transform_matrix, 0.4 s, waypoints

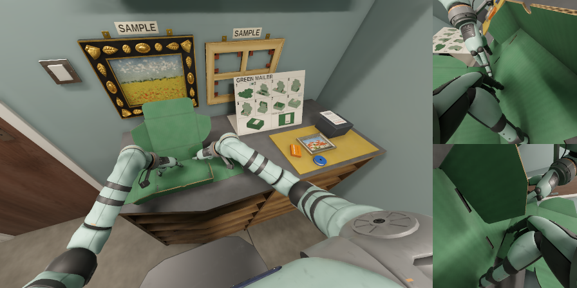R 512 -107 18, 51 -9 -86, 16 99 -1, 60, tips 13 -10 103, 13 89 104, 5 36 62. L 488 45 11, 18 2 -98, -22 97 -2, 61, tips 10 12 102, 13 -87 105, 6 -37 63. Base. Head -18 44. Camera 103 -25 565, 64 -22 -74, -31 -95 2
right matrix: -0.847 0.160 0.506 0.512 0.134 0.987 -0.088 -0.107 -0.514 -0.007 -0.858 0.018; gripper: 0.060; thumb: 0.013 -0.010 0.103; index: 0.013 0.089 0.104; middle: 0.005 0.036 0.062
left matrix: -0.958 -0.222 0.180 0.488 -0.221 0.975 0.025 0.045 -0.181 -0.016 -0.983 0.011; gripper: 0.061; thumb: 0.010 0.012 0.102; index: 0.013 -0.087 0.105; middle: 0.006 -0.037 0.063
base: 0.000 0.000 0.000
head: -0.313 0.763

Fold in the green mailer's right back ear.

right matrix: -0.846 0.160 0.509 0.514 0.134 0.987 -0.088 -0.106 -0.517 -0.006 -0.856 0.015; thumb: 0.013 -0.011 0.104; index: 0.013 0.090 0.103; middle: 0.006 0.036 0.062
left matrix: -0.959 -0.227 0.169 0.488 -0.224 0.974 0.035 0.047 -0.173 -0.005 -0.985 -0.004; gripper: 0.046; thumb: 0.017 0.004 0.104; index: 0.016 -0.074 0.107; middle: 0.005 -0.037 0.063
